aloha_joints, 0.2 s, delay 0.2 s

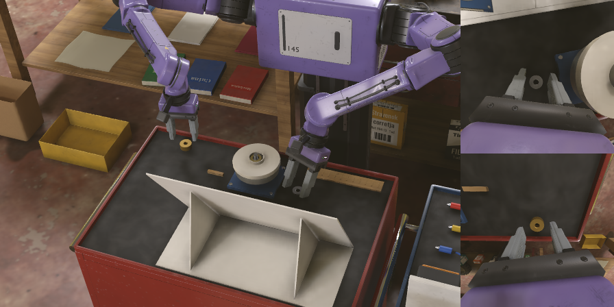R joints 132 68 46 123 72 95 10, 419 -279 49, 0 0 -100, 17 -99 0, 51. L joints 120 31 52 119 60 54 56, 498 57 19, 43 -19 -88, -40 -92 0, 46. Torso joints 788. Base. Camera 1761 471 1403, -66 -31 -69, -35 93 -8
[2.101, 0.542, 0.916, 2.075, 1.044, 0.946, 0.975, 0.48, 2.311, 1.190, 0.808, 2.154, 1.257, 1.652, 0.178, 0.54, 0.788, 0.000, 0.000, 0.000]

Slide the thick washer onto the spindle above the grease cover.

[2.097, 0.541, 0.914, 2.074, 1.039, 0.944, 0.979, 0.20, 2.310, 1.189, 0.808, 2.154, 1.258, 1.652, 0.178, 0.54, 0.788, 0.000, 0.000, 0.000]
